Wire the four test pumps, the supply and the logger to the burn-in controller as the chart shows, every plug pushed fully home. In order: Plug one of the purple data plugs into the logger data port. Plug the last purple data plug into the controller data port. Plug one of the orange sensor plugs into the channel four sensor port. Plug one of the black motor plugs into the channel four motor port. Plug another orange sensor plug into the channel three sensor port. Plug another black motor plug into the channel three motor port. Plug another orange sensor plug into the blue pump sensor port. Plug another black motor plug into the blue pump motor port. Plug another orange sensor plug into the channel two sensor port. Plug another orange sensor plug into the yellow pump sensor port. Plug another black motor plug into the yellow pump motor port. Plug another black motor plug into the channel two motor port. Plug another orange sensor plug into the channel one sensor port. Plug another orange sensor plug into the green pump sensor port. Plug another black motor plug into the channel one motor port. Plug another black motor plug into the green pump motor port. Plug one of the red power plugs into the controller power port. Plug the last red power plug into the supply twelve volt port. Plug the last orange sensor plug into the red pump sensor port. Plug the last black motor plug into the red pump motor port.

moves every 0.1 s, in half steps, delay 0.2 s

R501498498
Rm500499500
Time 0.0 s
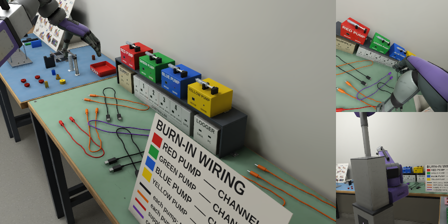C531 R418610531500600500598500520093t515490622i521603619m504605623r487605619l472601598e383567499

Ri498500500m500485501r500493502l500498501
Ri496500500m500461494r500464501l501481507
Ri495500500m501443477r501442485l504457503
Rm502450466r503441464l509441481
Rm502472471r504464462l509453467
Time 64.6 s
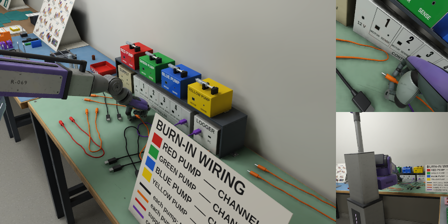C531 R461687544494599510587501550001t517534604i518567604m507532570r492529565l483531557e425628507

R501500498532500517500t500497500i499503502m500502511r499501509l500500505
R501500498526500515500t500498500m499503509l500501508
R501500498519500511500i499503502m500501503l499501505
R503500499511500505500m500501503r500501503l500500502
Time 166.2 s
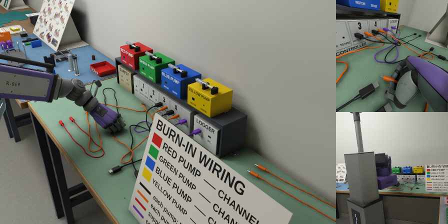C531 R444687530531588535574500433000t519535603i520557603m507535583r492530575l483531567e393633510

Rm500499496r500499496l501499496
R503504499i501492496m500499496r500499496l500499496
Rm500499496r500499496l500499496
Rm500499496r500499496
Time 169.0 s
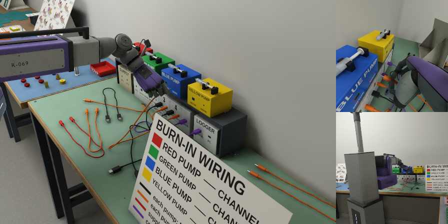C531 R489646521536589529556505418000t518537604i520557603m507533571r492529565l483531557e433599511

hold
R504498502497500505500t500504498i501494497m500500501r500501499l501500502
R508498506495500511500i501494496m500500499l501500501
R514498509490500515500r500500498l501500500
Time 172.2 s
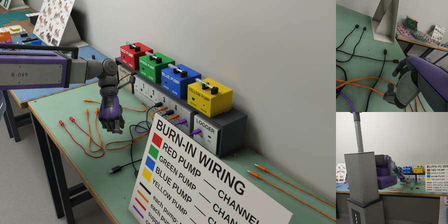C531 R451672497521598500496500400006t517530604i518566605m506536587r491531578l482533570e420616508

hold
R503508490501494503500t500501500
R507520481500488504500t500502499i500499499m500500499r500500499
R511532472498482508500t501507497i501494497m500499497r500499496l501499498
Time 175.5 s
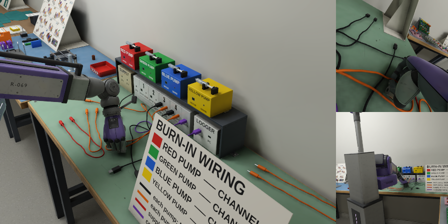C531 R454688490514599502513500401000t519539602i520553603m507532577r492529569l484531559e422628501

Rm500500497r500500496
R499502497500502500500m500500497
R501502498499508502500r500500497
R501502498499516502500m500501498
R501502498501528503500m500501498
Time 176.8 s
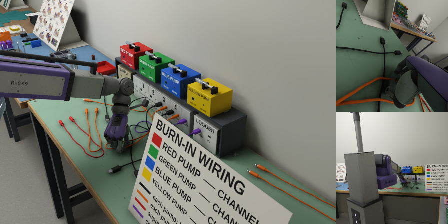C531 R454688490509600497470500405000t518540602i520553602m507533570r492528565l483531556e435629505

R492500456505488518500
R490500455505484518500
R488500455506484520500
R483500456504486520500
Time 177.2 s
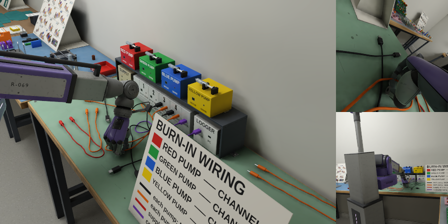C531 R452688485500600500470500405000t519540602i520552602m507533570r492528565l483531556e438628499

R478502458505490518500
R473502463504492515500
R470502466504496515500
R469502467502498514500
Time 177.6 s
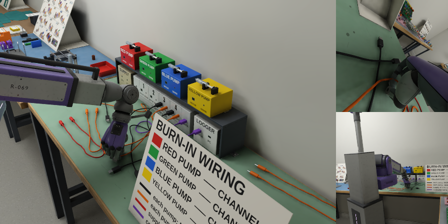C531 R449687477487599503479500402000t519540602i520552602m507533570r492528565l483531556e438628491

R469502467502498514500
R467502467502498514500
R466502468504498515500
R466502468504498515500
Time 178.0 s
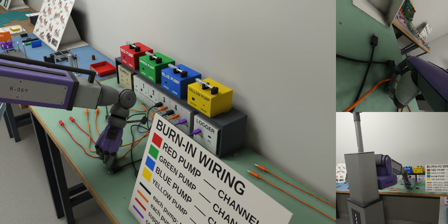C531 R442687470477597505482500402000t519540601i520552602m507533570r492528565l483531556e435628484

R468502469502498514500
R468502469502498514500
R473502474501498512500
R482502482501500507500
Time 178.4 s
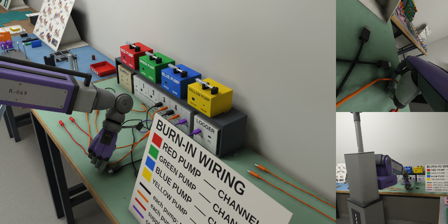C531 R437687465468595506483500401000t519540601i520552602m507533570r492528565l483531556e433628480

R491502491500500504500
hold
hold
hold
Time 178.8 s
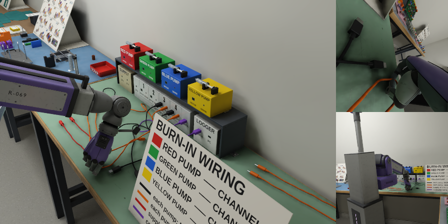C531 R433687462463593506483500401000t519540601i520552602m507533570r492528565l483531556e432629477

Ri503487490
Rt500508496i502492494m500500503r500501502l500501504
Rt499499502i499504500m500501510r500500505l500500505
Rt498491503i498512503m500501513r499501508l500500510
Rt499489503i498513503m499503512l499501511
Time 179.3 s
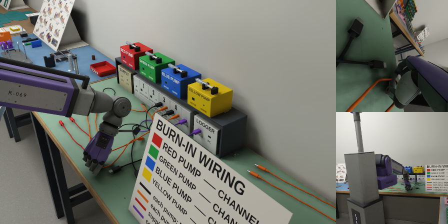C531 R433687462463593506483500401000t519540601i520553602m507533572r492529566l483531558e432629477

Rt499489503i498513504r500501504
Rt500492502i498511504r500501503
Ri498510504m500501502r500501503
Ri498509504l501501502
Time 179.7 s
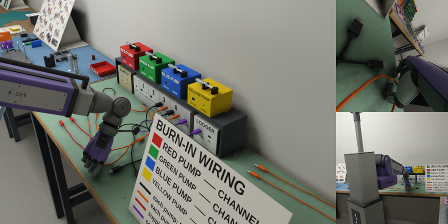C531 R433687462463593506483500401004t517530603i519563603m506535585r492530575l482531568e432629477

Rt501499500i499503502r500501501
Rt501506498i500496500m500500498r500500499l501500499
Rt502512496i502490497m500498496r500499496l501499497
Rt502516493i503486493m500498496l502499496
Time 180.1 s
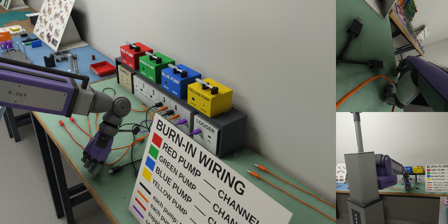C531 R433687462463593506484500401008t517527604i518565603m506536587r492531578l482532570e432628477

Rt499497502i499504503m500501502r500501501l500501502
Rt499491504m500501503l500501502
R500492500t499488505m500502503
R505476503t499492503i498509504l500501502
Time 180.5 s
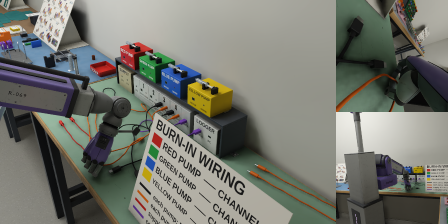C531 R433687462463593506483500401000t518534602i519559602m506536586r492531577l482532569e432629477

R517456506501498498500t499496502i498507503
R534440512501492494500t500501500i500502501
R549436514501486489500t500503499i500499500
R558442514501480485500i500498499
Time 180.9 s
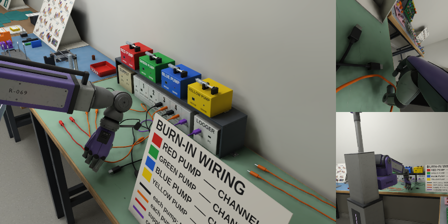C531 R435681463464593506484500401011t517527605i517568606m506537587r492532578l482533570e433625478

R555452511499478484500
R543462507498482486500
R529472505498488490500
R514484502
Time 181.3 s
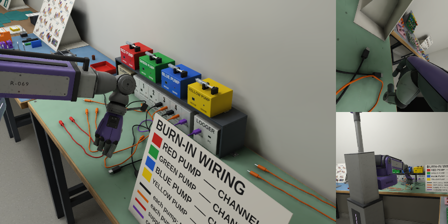C531 R446671466472596501498501400007t517529604i518566605m506537587r492532578l482533570e436615482

hold
hold
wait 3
B494497500
B481491500
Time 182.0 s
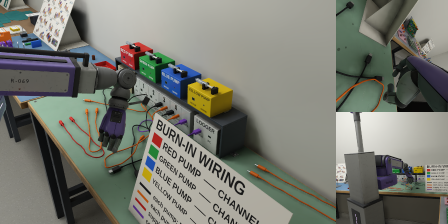C531 R449668466475597500501500400007t517530604i518566605m506537587r492532578l482533570e436612483

B466484500
B456479500
B453478500
B455479500
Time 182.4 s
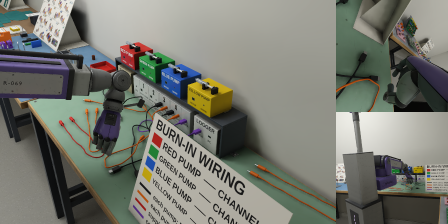C531 R443668462475597500501500400007t517530604i518566605m506537587r492532578l482533570e429612478

B463482500
B476488500
hold
hold
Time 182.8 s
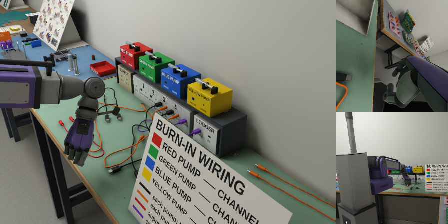C531 R426668449475597500501500400007t517530604i518566605m506537587r492532578l482533570e413612466

hold
hold
hold
R509500509503494495500
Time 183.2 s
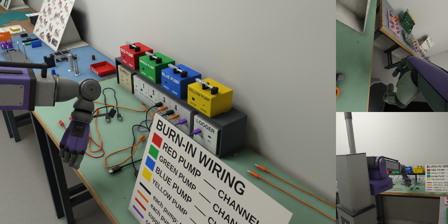C531 R424668448475597500501500400007t517530604i518566605m506537587r492532578l482533570e411612464

R522502524505486489500
R533504538510476485500
R539506548511472481500
R544508552512468479500
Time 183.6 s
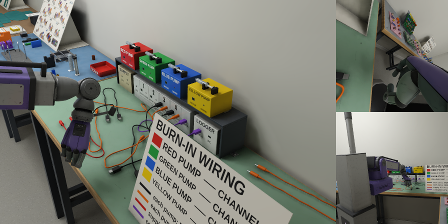C531 R426668450478598500505501400007t517530604i518566605m506537587r492532578l482533570e410612466

R547508556513468477500
R546506553513468477500
R546506553516468476500
R544506552516466476500
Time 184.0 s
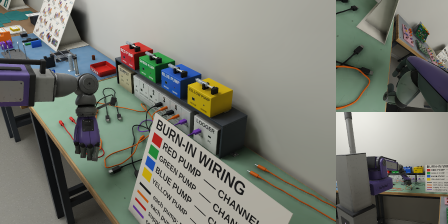C531 R435670460491599504526507404007t517530604i518566605m506537587r492532578l482533570e408611471

R542506551516466476500
R542504551514466476500
R540502550514468476500
R540500550514468476500
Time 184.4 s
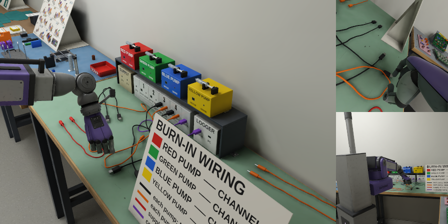C531 R445671471504599513548510413007t517530604i518566605m506537587r492532578l482533570e406613474

R541500548514468476500
R539498548514468476500
R538496547513468477500
R537498544513468477500
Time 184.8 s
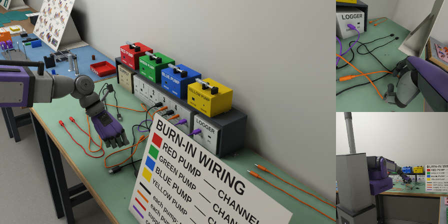C531 R454672483516595525570507429007t517530604i518566605m506537587r492532578l482533570e404616474

R536504541515470478500
R527516531512476484500
R517522519508484488500
R507518508
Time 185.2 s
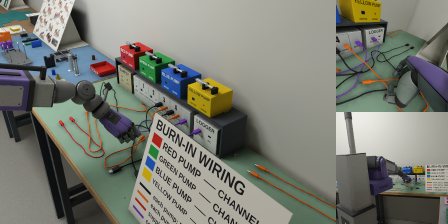C531 R461672492522591536582502443007t517530604i518566605m506537587r492532578l482533570e405619474

hold
hold
hold
R502498496502492501500
